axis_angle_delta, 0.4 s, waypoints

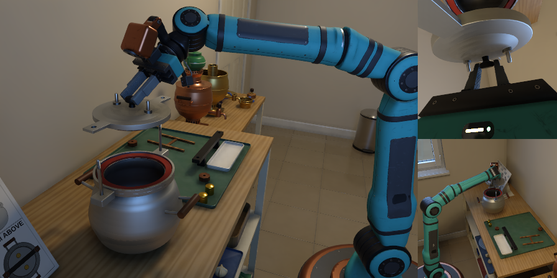R 759 329 362, 36 73 -58, -90 44 0, 29. Camera 414 994 601, 22 -88 -42, -97 -26 4

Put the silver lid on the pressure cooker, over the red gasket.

position: -1.0 2.5 -3.9; rotation: -0.01 -0.02 1.00 4.8; gripper: 0.0
